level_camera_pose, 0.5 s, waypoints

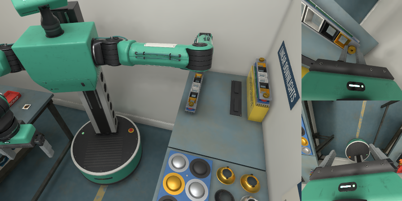R -400 519 291, 0 100 0, -100 0 -3, 110. L 266 763 984, 1 100 0, -19 0 98, 26. Base. Camera 1633, -4 72 69, 100 6 0
R400630323500600500400500497110 L567691496501600500481500598026 B500500500

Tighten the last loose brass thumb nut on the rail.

L567691496500600500500500600023
